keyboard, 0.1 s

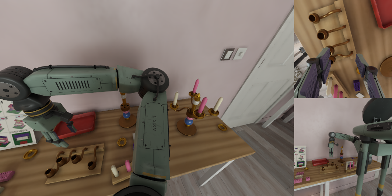R -326 361 230, 1 100 4, 13 -4 99, 51. Base. Camera 561, 0 59 80, 100 0 0

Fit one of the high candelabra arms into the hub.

> a9 f10 s12 q4
